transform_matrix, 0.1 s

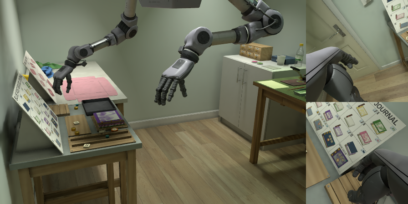R 359 -434 118, 3 0 -100, 97 24 3, 30, tips 15 25 124, 23 71 126, 5 70 125, -11 40 66, -27 37 59. L 217 314 266, 0 0 -100, -100 0 0, 96, tips 15 12 123, 26 -105 124, 5 -106 125, -16 -106 122, -40 -102 103. Base. Camera 832 1077 595, -54 -77 -33, -82 57 0
right matrix: -0.237 0.971 0.031 0.359 0.972 0.237 -0.001 -0.434 -0.008 0.030 -1.000 0.118; gripper: 0.030; thumb: 0.015 0.025 0.124; index: 0.023 0.071 0.126; middle: 0.005 0.070 0.125; ring: -0.011 0.040 0.066; little: -0.027 0.037 0.059
left matrix: 0.000 -1.000 0.000 0.217 -1.000 0.000 0.000 0.314 0.000 0.000 -1.000 0.266; gripper: 0.096; thumb: 0.015 0.012 0.123; index: 0.026 -0.105 0.124; middle: 0.005 -0.106 0.125; ring: -0.016 -0.106 0.122; little: -0.040 -0.102 0.103
base: 0.000 0.000 0.000

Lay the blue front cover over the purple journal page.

right matrix: -0.162 0.986 0.034 0.383 0.987 0.162 -0.001 -0.454 -0.006 0.033 -0.999 0.127; gripper: 0.018; thumb: 0.015 0.031 0.124; index: 0.022 0.065 0.126; middle: 0.005 0.063 0.125; little: -0.027 0.038 0.059
left matrix: 0.000 -1.000 0.000 0.217 -1.000 0.000 0.001 0.314 -0.001 0.000 -1.000 0.266
